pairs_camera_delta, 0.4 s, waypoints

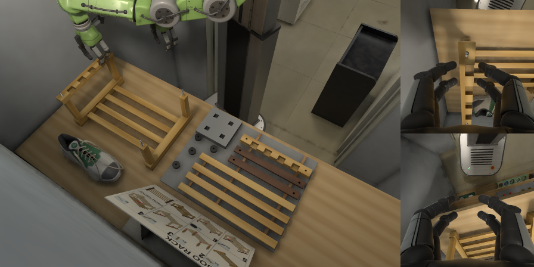R -149 -394 1240, 4 49 87, 65 65 -40, 42, tips 18 -29 147, 18 29 147, -18 29 147, -18 -28 147. L -402 -302 1132, 4 49 87, 83 47 -30, 39, tips 18 28 146, 18 -28 146, -18 -27 146, -18 27 146. Base. Camera 1024, -4 -49 -87

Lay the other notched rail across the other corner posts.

R: position x=+1 y=+0 z=+0 rotation rx=+0.3 ry=+0.0 rz=+0.0 grip=-1 index index_x=+0 index_y=+1 index_z=+0 middle middle_x=+0 middle_y=+0 middle_z=+0 ring ring_x=+0 ring_y=+0 ring_z=+0 | L: position x=+33 y=+10 z=-41 rotation rx=-0.3 ry=-2.7 rz=-4.7 grip=-1 thumb thumb_x=+0 thumb_y=+0 thumb_z=+0 index index_x=+0 index_y=+0 index_z=+0 middle middle_x=+0 middle_y=+0 middle_z=+0 ring ring_x=+0 ring_y=-1 ring_z=+0 | base forward=+0 left=+0 turn_left=+0.0
